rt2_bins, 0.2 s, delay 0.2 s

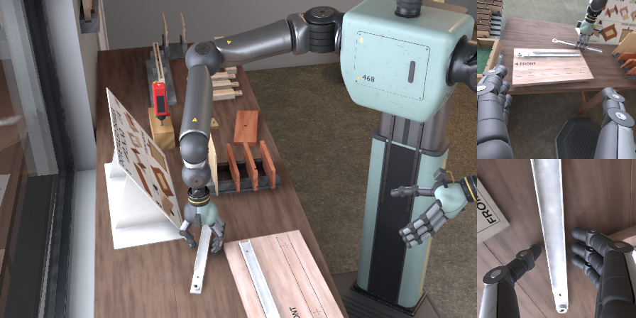R 551 -317 18, -1 3 -100, -50 87 4, 42, tips 0 -31 145, 23 29 146, 0 29 146, -23 29 146. L 417 186 251, 46 -75 -47, -81 -57 12, 126, tips 0 76 145, 23 -74 147, 0 -74 147, -23 -74 147. Base. Camera 1622 576 1204, -68 -49 -55, -57 82 -2

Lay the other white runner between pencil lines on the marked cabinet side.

0 129 128 131 128 128 128 187 128 131 128 128 124 128 128 124 128 128 124 128 128 128 128 128 128 128 0 128 128 128 128 128 128 128 128 128 128 128 128 128 128 128
